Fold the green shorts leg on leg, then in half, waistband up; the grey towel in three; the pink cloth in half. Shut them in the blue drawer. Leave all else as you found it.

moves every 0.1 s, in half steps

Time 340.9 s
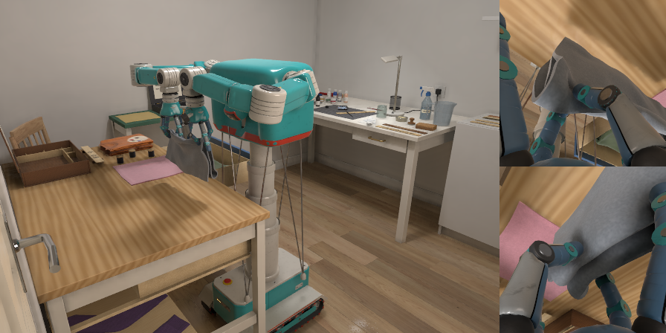C522 R427602591500600500415500447011t500491622i576500621m500516622r425500622e386552650 L455596545500600500415500448004t500496620i583500619m500478621r425500621e513556502

R499500502 B500497456
B500495449
L499498502 B500494442
R498498503 B500492438
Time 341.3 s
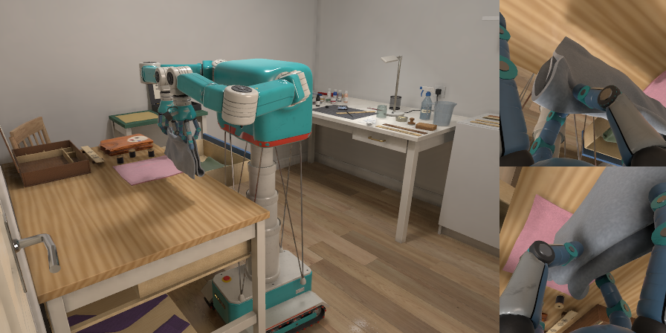C522 R422602604500600500408500461011t500492622i575500622m500515622r425500622e391552667 L443596554500600500407500462004t500496620i583500619m500479621r425500621e494556501

B500490433
B500487429
L500498500 B500485426
B501482424
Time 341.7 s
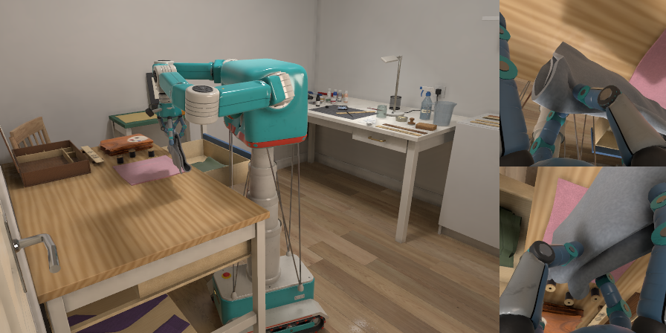C522 R419602622500600500402500482010t500492622i575500622m500515622r425500622e402552690 L428596568500600500401500483004t500496620i583500619m500479621r425500621e468556506

B502480420
L500496502 B502477421
B503474421
R502498500 B505471421
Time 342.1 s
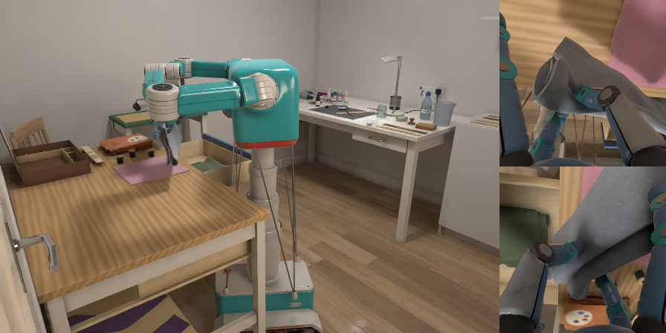C522 R419602640500600500400500505010t500492622i575500622m500515622r425500622e421552713 L417596586500600500400500506004t500496620i583500619m500479621r425500621e438556518

B506468429
B505466440
B504463444
B504460447
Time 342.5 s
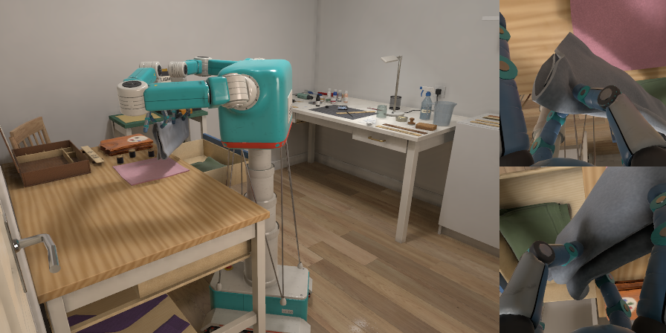C522 R423602662500600500405500531010t500492622i575500622m500515622r425500622e441552730 L406596610500600500405500532004t500496620i583500619m500479621r425500621e411556537

B503458451
B503456459
B502454464
B502452471
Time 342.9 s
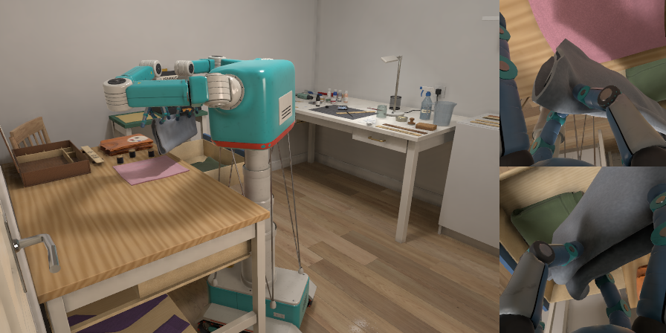C522 R427603674500600500411500545010t500492622i575500622m500514622r425500622e458552739 L402596625501600500411500546004t500496620i583500619m500479621r425500621e394556555

B501450476
B501448484
B500447492
L503496496 B499446497
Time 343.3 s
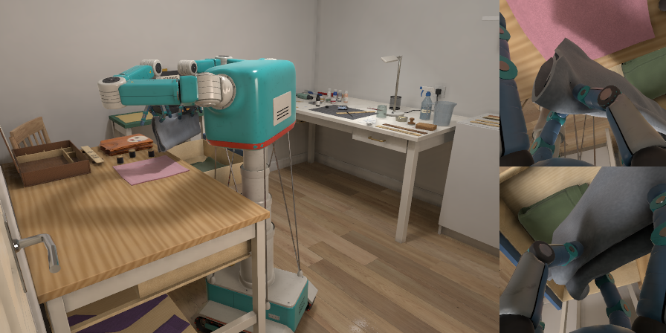C522 R430603680500600500415500553010t500492622i575500622m500514621r425500622e467552743 L400596634501600500416501554004t500496620i583500619m500479621r425500621e386556565

B498445501
R502496499
hold
hold
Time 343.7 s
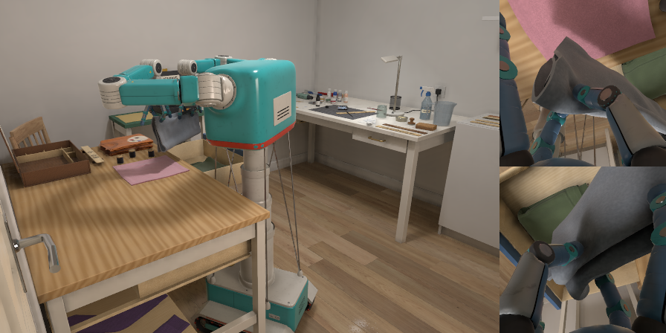C522 R430602680500600500415500553010t500492622i575500622m500514621r425500622e466552742 L401596634500600500416500554004t500496620i583500619m500479621r425500621e386556564

hold
R502498499500500500500 B500500500
hold
hold
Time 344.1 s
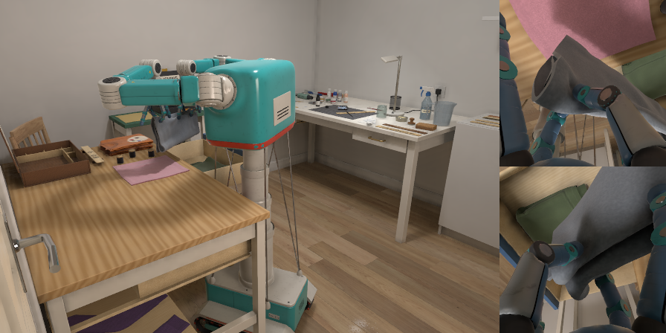C522 R429603680500600500415500552010t500492622i575500622m500514621r425500622e465552742 L400596633501600500415500553004t500496620i583500619m500479621r425500621e386556563

R503498505500502500500 L500498504
hold
R504494498
L501496497
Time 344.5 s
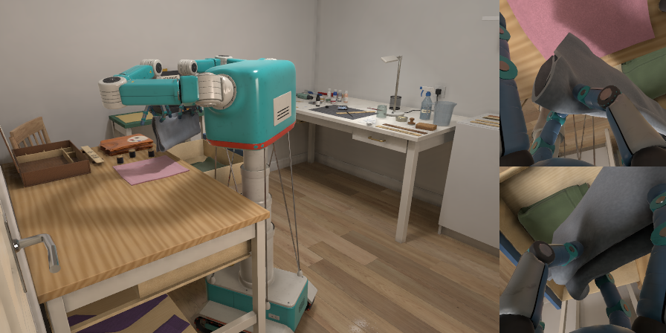C522 R430602680500600500415500553010t500492622i575500622m500514621r425500622e466552743 L401596634500600500416500554004t500496620i583500619m500479621r425500621e386556565

R499498498500500500500
R501498497 L503496496
hold
hold
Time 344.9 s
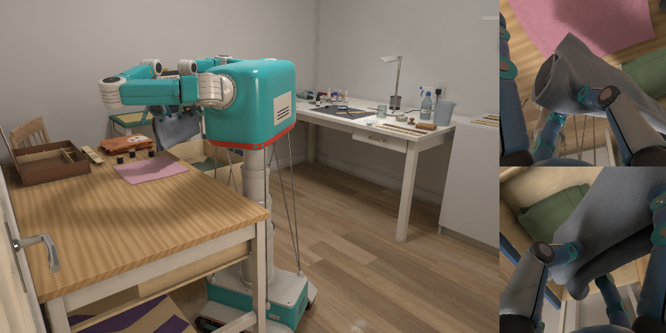C522 R430602680500600500415500553010t500492622i575500622m500514621r425500622e466552742 L401596634500600500416500554004t500496620i583500619m500479621r425500621e386556564

L500498500
hold
hold
hold
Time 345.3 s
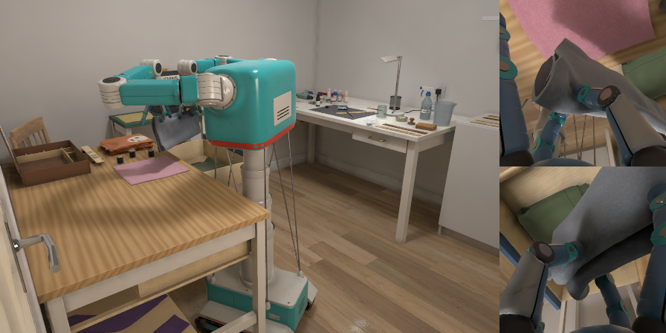C522 R430603680500600500415500553010t500492622i575500622m500514621r425500622e466552742 L401596634500600500416500554004t500496620i583500619m500479621r425500621e386556564

hold
hold
hold
hold
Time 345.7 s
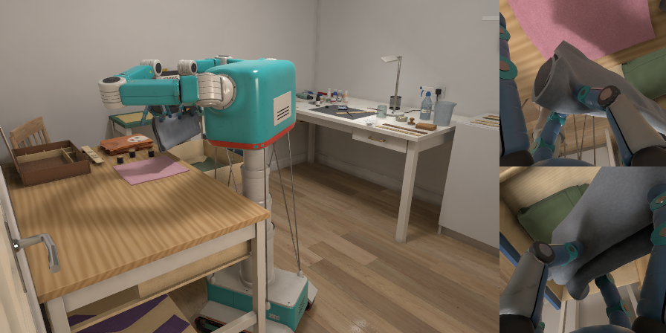C522 R430603680500600500415500553010t500492622i575500622m500514621r425500622e466552742 L401596634501600500416500554004t500496620i583500619m500479621r425500621e386556564

hold
hold
hold
hold
